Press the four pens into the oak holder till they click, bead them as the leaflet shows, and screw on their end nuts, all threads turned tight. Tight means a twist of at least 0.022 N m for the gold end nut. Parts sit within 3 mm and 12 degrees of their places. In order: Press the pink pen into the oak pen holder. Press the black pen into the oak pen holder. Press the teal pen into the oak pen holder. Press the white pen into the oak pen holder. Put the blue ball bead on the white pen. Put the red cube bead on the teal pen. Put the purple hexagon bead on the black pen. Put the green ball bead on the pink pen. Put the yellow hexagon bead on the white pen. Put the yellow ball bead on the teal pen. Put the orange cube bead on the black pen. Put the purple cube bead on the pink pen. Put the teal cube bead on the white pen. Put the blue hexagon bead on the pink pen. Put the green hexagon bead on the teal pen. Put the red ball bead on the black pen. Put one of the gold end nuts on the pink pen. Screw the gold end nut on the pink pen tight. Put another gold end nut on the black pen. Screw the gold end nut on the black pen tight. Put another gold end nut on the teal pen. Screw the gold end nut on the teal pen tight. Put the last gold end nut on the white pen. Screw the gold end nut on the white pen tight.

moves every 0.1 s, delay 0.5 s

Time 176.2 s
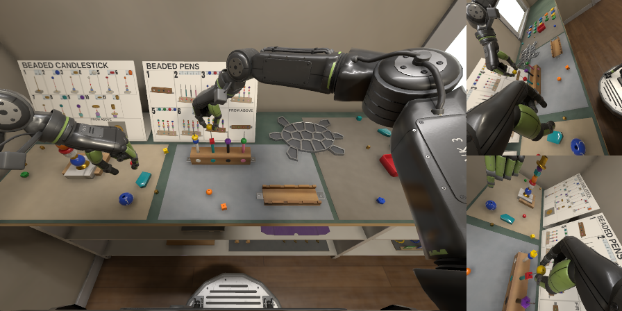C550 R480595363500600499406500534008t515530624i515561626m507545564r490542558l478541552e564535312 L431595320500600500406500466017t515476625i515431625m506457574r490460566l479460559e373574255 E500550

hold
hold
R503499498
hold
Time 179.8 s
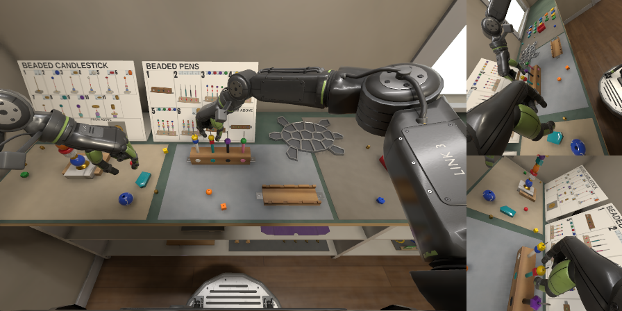C550 R481607363500600500407500537018t515523624i515569626m507543567r490541561l478541555e564540313 L431595320500600500406500466017t515476625i515431625m506457574r490460566l479460559e373574255 E500550

R546498477r500499501l500499501e544493484 L549521494501501500500
R546500477m500501502e544497481 L549521494501502500500
R545500477e543498478 L548521493
R545500477l501499500e541501476 L548521493500501500500
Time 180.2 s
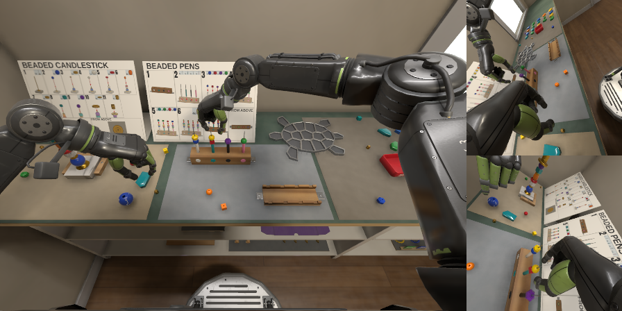C550 R486596361500600500406500535017t515524624i515570626m507542572r490541564l478541557e570535311 L444601318500600500405500467013t515473624i515433625m506457574r490460566l479460559e377580260 E500550

R546500477l501499501e540503473 L548522493500502500500
R546500477e538505471 L546523494
R545500477e536507469 L532524495
R545500477e534508466 L515524497
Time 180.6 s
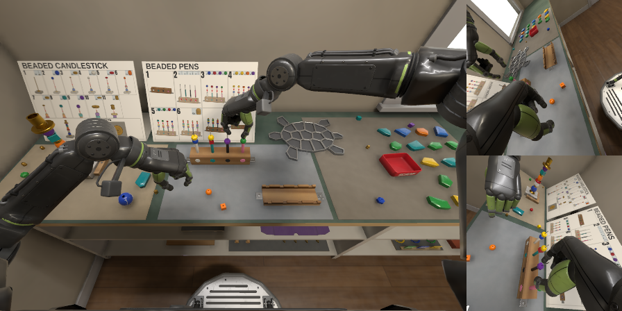C550 R504594352500600500406500535017t515524624i515570626m506543573r490540566l478540559e589530304 L465611316500600500405500470015t515474624i515431625m507457574r490460567l479460559e387591269 E500550

R545500477e531509464 L504519499
R544500478 L499513499
R544499478
R544500478 L499501500
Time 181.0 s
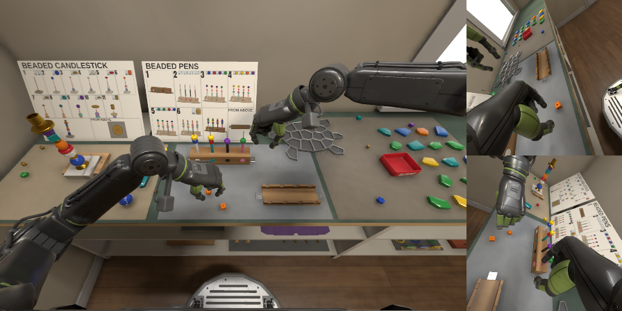C550 R524594342500600500406500535017t515524624i515570626m506543574r490540566l479539560e607531291 L486621313500600500404499472015t515474624i515431625m507457574r490460567l479460559e402601276 E500550

R543500478
R541500479
R531499484 L499499499
R519499490
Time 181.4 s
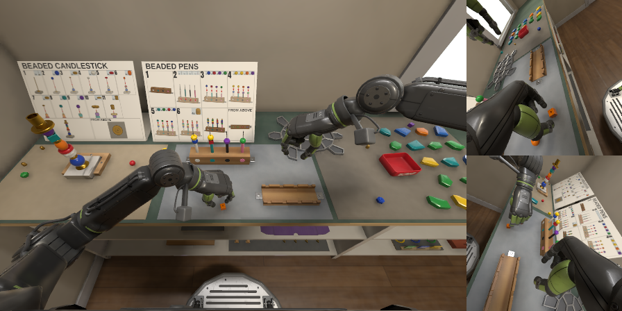C550 R545594332500600500406500535017t515524624i515570626m506543574r490540566l479539560e622535275 L490630313500600500404500472015t515474624i515431625m507457574r490460567l479460559e404605274 E500550

R509499495
L498499500500501500500
hold
L499499499
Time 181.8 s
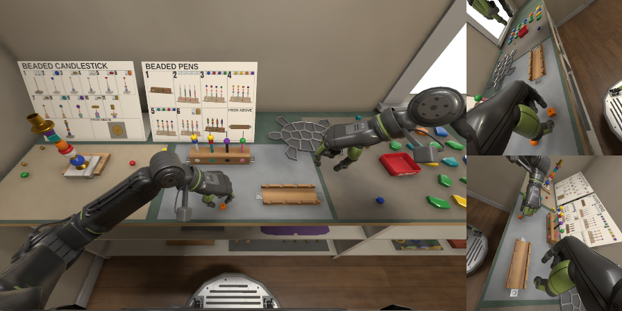C550 R564595323500600500406500535017t515524624i515570626m506543574r490540566l479539560e630542256 L490631313500600500404500472015t515474624i515431625m507457574r490460567l479460559e404605274 E500550

hold
hold
hold
R497498499
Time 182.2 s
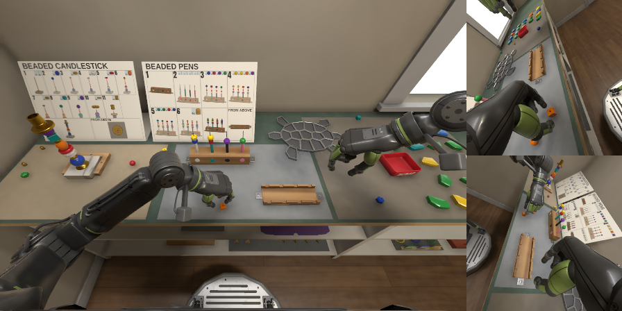C550 R570595320500600500406500535017t515524624i515570626m506543574r490540566l479539560e632544251 L490631313500600500404500473015t515474624i515431625m507457574r490460567l479460559e404605274 E500550

R496498499
hold
hold
hold
L503502500500499500500
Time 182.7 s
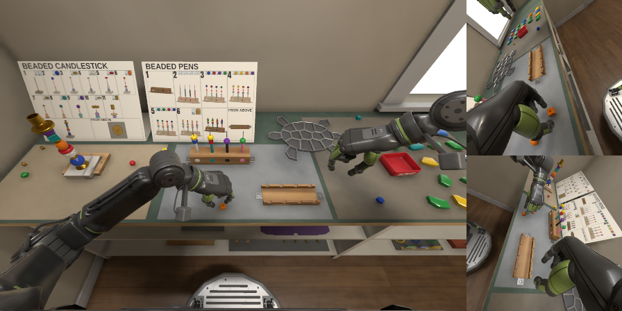C550 R570595321500600500406500535017t515524624i515570626m506543574r490540566l479539560e632544251 L490631313500600500404500473015t515474624i515431625m507457574r490460567l479460559e404605274 E500550

L506505500
L505510500
L502513500
L500510499
L500506499
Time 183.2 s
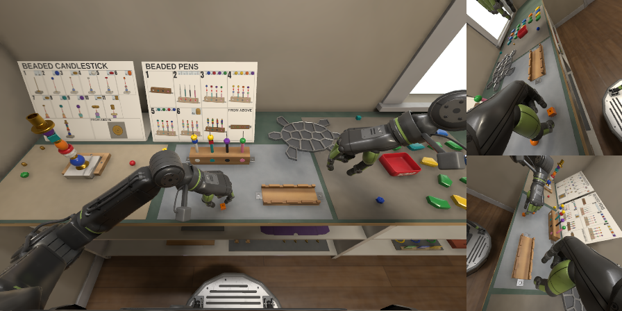C550 R569595321500600500406500535017t515524624i515570626m506543574r490540566l479539560e632544251 L490631313500600500404500473015t515474624i515431625m507457574r490460567l479460559e404605274 E500550

hold
L499501499
L498501499i500499501
hold
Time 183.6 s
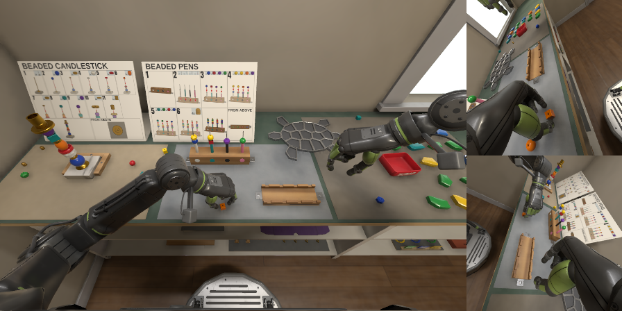C550 R569595321500600500406500535017t515524624i515570626m506543574r490540566l479539560e632544251 L492635313499600500404499472015t515474624i515431625m507457574r490460567l479460559e406607273 E500550

R499499499 Lt500496500i500503500
L498501499i500505500
L498500499
Lt500496500i500505500
L498500499i501506500
Lt500497500i501506500
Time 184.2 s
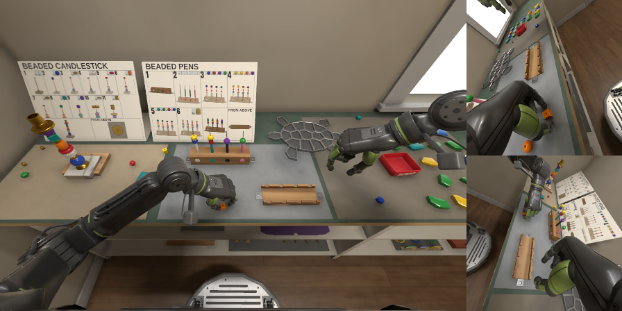C550 R569595321500600500406500535017t515524624i515570626m506543574r490540566l479539560e632544252 L492636313500600500404500472015t515474624i515432625m507457574r490460567l479460559e406607273 E500550

Lt500497500i501507499
Lt500497500i501507499
Lt500498500i500505499r500500499
L498499499t501493498i501508498m500500498r500500497l500500498
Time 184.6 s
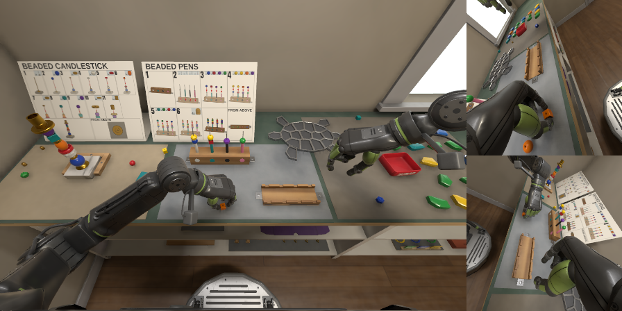C550 R569595320500600500406500535017t515524624i515570626m506543574r490540566l479539560e632544251 L492636313500600500404500472009t515470624i515436626m507457574r490460567l479460559e406607273 E500550

L498490499i501508497m500500497
L499477500t501491497i501509497m500500497r500500497l501500497
L500464506500499500500m500500497r500500497
L500457514500498500500t501492498m500500497r500500497l501500498
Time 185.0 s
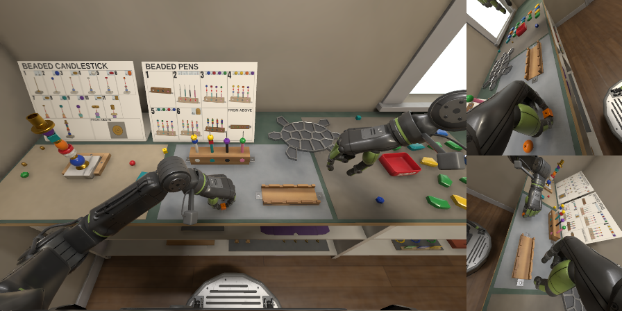C550 R569595320500600500406500535017t515524624i515570626m506543574r490540566l479539560e632544251 L492636313500600500404500472005t515468624i516440626m507457574r490460567l479460559e406607273 E500550

L501460526500496499500m500500497r500500497l500500498e513487526
L501467536500494499500
L501472541500494500500m500500497r500499497l500500498
L501473543501494500500
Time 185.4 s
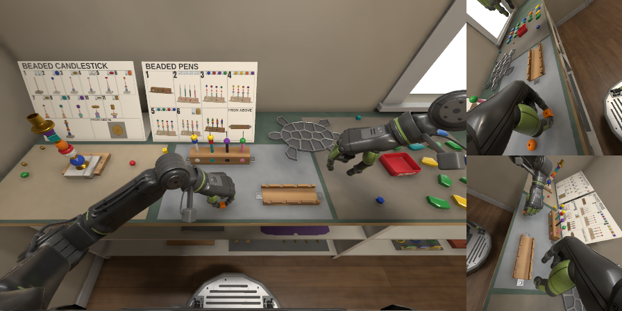C550 R569595320500600500406500535017t515524624i515570626m506543574r490540566l479539560e632544251 L492632313500600500404500472004t515468624i516441626m507456571r490460564l479460557e406606275 E500550

L501473543501494500500
L501473542500494500500i501508498m500499498r500499499l500499499
L500474542500494500500
L500475542501494500500
